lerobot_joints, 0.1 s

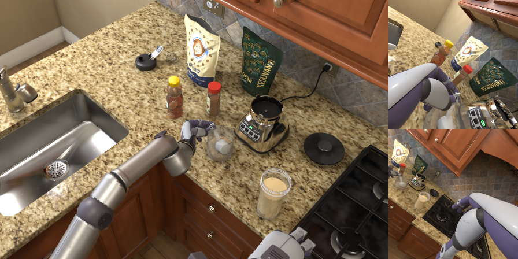R joints -54 -6 75 -57 98 44, 334 -282 453, 17 -9 -98, 95 -25 19, 106, tips 16 -12 136, 28 115 137, 5 116 138, -18 116 134. L joints -14 62 36 113 -29 -42, 854 77 130, 80 -50 -34, -47 -87 16, 0, tips 17 -45 136, 23 -59 138, 5 -57 137, -11 -28 71. Camera 12 -277 1176, 58 29 -76, 45 -89 1
{"right_j1.pos": -54.3, "right_j2.pos": -6.1, "right_j3.pos": 75.3, "right_j4.pos": -57.4, "right_j5.pos": 98.3, "right_j6.pos": 44.1, "right_grip.pos": 100, "right_thumb_x.pos": 16.4, "right_thumb_y.pos": -12.2, "right_thumb_z.pos": 135.7, "right_index_x.pos": 28.4, "right_index_y.pos": 114.7, "right_index_z.pos": 137.3, "right_middle_x.pos": 5.5, "right_middle_y.pos": 115.8, "right_middle_z.pos": 137.9, "right_ring_x.pos": -17.6, "right_ring_y.pos": 115.8, "right_ring_z.pos": 133.9, "left_j1.pos": -13.6, "left_j2.pos": 61.7, "left_j3.pos": 35.5, "left_j4.pos": 113.1, "left_j5.pos": -29.5, "left_j6.pos": -42.3, "left_grip.pos": 0, "left_thumb_x.pos": 17.1, "left_thumb_y.pos": -44.9, "left_thumb_z.pos": 136.2, "left_index_x.pos": 23.1, "left_index_y.pos": -59.3, "left_index_z.pos": 138.1, "left_middle_x.pos": 5.5, "left_middle_y.pos": -57.3, "left_middle_z.pos": 137.4, "left_ring_x.pos": -11.0, "left_ring_y.pos": -28.1, "left_ring_z.pos": 70.7}

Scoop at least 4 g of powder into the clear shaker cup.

{"right_j1.pos": -54.2, "right_j2.pos": -6.1, "right_j3.pos": 75.3, "right_j4.pos": -57.4, "right_j5.pos": 98.3, "right_j6.pos": 44.1, "right_grip.pos": 100, "right_thumb_x.pos": 16.4, "right_thumb_y.pos": -12.1, "right_thumb_z.pos": 135.7, "right_index_x.pos": 28.4, "right_index_y.pos": 114.7, "right_index_z.pos": 137.3, "right_middle_x.pos": 5.5, "right_middle_y.pos": 115.7, "right_middle_z.pos": 137.9, "right_ring_x.pos": -17.6, "right_ring_y.pos": 115.8, "right_ring_z.pos": 133.9, "left_j1.pos": -14.5, "left_j2.pos": 61.9, "left_j3.pos": 36.3, "left_j4.pos": 106.3, "left_j5.pos": -29.8, "left_j6.pos": -38.7, "left_grip.pos": 0, "left_thumb_x.pos": 18.1, "left_thumb_y.pos": -72.8, "left_thumb_z.pos": 123.2, "left_index_x.pos": 21.1, "left_index_y.pos": -40.0, "left_index_z.pos": 129.1, "left_middle_x.pos": 5.5, "left_middle_y.pos": -43.4, "left_middle_z.pos": 129.4, "left_ring_x.pos": -10.9, "left_ring_y.pos": -27.8, "left_ring_z.pos": 71.3}
